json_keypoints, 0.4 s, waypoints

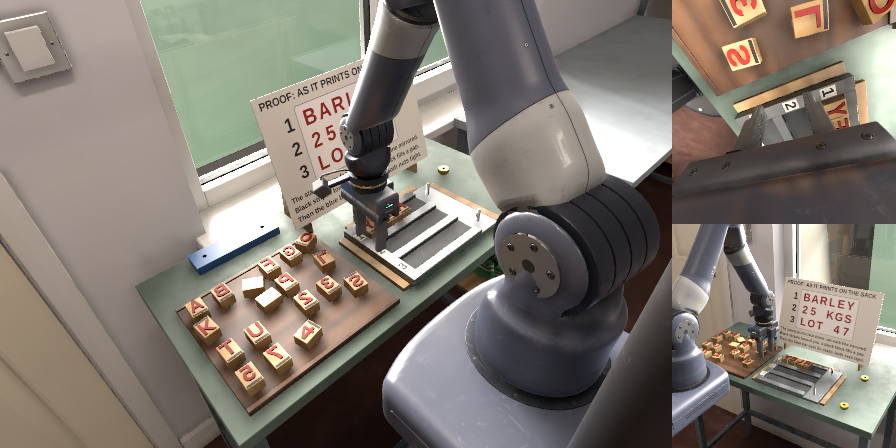R 415 -54 78, 1 -1 -100, 100 -9 1, 49. Base. Camera -56 364 621, 63 -46 -63, -64 -77 -8
{"arm": {"points": [414.1, -53.2, 198.0, 380.9, -51.0, 77.7, 449.7, -57.0, 78.4]}, "base": [0.0, 0.0, 0.000]}

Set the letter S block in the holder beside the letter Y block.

{"arm": {"points": [385.0, 13.6, 176.7, 351.5, 17.7, 56.5, 420.0, 9.0, 56.9]}, "base": [0.0, -0.1, 0.000]}
